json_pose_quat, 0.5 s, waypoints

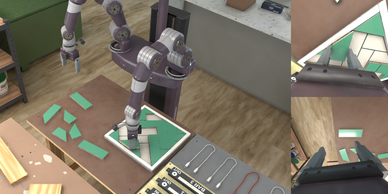R 281 -369 215, 0 -1 -100, 0 100 -1, 94. L 410 154 49, 0 0 -100, -78 -63 0, 51. Base. Camera 1364 792 1382, -64 -39 -66, -56 83 6
{"right": {"position": [0.281, -0.369, 0.215], "rotation": [0.002, 0.000, 1.000, -0.003], "gripper": 0.094}, "left": {"position": [0.410, 0.154, 0.049], "rotation": [0.001, -0.901, 0.433, 0.002], "gripper": 0.051}, "base": [0.000, 0.000, 0.000]}

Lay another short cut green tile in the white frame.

{"right": {"rotation": [-0.001, 0.000, 1.000, 0.000]}, "left": {"position": [0.408, 0.156, 0.041], "gripper": 0.045}}
